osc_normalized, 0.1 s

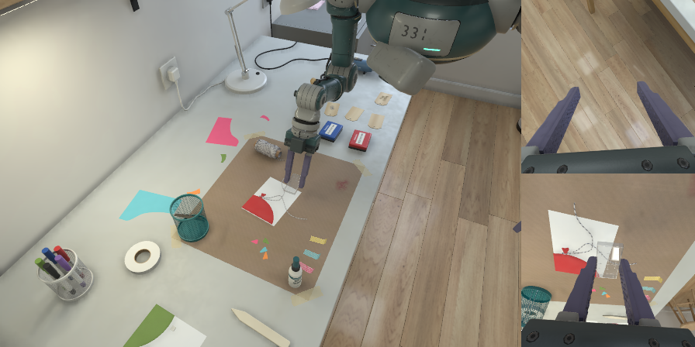R 316 -193 848, 35 0 -94, 1 100 0, 31. L 343 331 942, 44 -29 -85, -48 -87 5, 80. Camera 890 33 1533, -59 -34 -73, -46 89 -4

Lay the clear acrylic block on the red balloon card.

[0.103, -0.083, -0.014, -0.001, -0.005, -0.046, 0.51, 0.000, 0.000, 0.000, 0.000, 0.000, 0.000, -1.00]
